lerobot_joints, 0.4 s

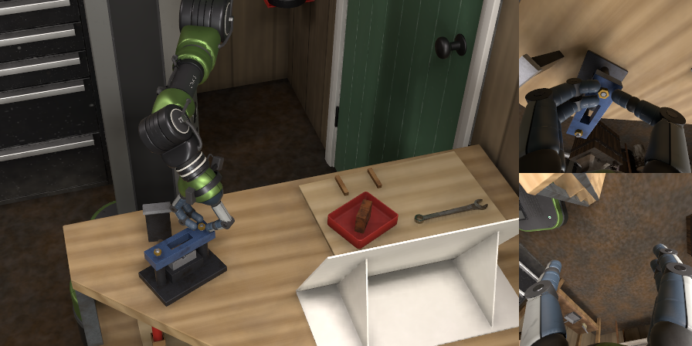R joints -2 55 20 1 -115 2, 661 -198 184, 0 0 -100, 100 0 0, 126, tips 0 -75 146, 12 74 147, -12 74 147. L joints -5 8 84 -38 -79 -106, 542 245 101, 0 0 -100, 41 91 0, 14, tips 0 16 129, 12 -15 131, -12 -15 131. Torso joints 828. Base. Camera 1667 448 1285, -74 -6 -67, -8 100 0
{"right_j1.pos": -2.0, "right_j2.pos": 54.9, "right_j3.pos": 20.0, "right_j4.pos": 1.4, "right_j5.pos": -114.8, "right_j6.pos": 2.1, "right_grip.pos": 100, "right_thumb_x.pos": 0.0, "right_thumb_y.pos": -74.9, "right_thumb_z.pos": 145.6, "right_index_x.pos": 11.5, "right_index_y.pos": 73.6, "right_index_z.pos": 146.7, "right_middle_x.pos": -11.5, "right_middle_y.pos": 73.6, "right_middle_z.pos": 146.7, "left_j1.pos": -5.3, "left_j2.pos": 7.6, "left_j3.pos": 84.1, "left_j4.pos": -38.0, "left_j5.pos": -78.9, "left_j6.pos": -105.7, "left_grip.pos": 11, "left_thumb_x.pos": 0.0, "left_thumb_y.pos": 16.3, "left_thumb_z.pos": 129.3, "left_index_x.pos": 11.5, "left_index_y.pos": -15.1, "left_index_z.pos": 130.7, "left_middle_x.pos": -11.5, "left_middle_y.pos": -15.0, "left_middle_z.pos": 130.9, "t1.pos": 828.1, "forward.pos": 0.0, "left.pos": 0.0, "turn_left.pos": 0.0}

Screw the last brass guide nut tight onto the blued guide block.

{"right_j1.pos": -2.0, "right_j2.pos": 54.6, "right_j3.pos": 20.6, "right_j4.pos": 1.4, "right_j5.pos": -115.1, "right_j6.pos": 2.1, "right_grip.pos": 100, "right_thumb_x.pos": 0.0, "right_thumb_y.pos": -74.8, "right_thumb_z.pos": 145.6, "right_index_x.pos": 11.5, "right_index_y.pos": 73.6, "right_index_z.pos": 146.8, "right_middle_x.pos": -11.5, "right_middle_y.pos": 73.6, "right_middle_z.pos": 146.8, "left_j1.pos": -6.0, "left_j2.pos": 12.4, "left_j3.pos": 77.8, "left_j4.pos": -40.2, "left_j5.pos": -93.5, "left_j6.pos": -85.5, "left_grip.pos": 0, "left_thumb_x.pos": 0.0, "left_thumb_y.pos": 8.1, "left_thumb_z.pos": 129.7, "left_index_x.pos": 11.5, "left_index_y.pos": -5.5, "left_index_z.pos": 131.2, "left_middle_x.pos": -11.5, "left_middle_y.pos": -6.5, "left_middle_z.pos": 130.9, "t1.pos": 828.1, "forward.pos": 0.1, "left.pos": -0.1, "turn_left.pos": 0.0}
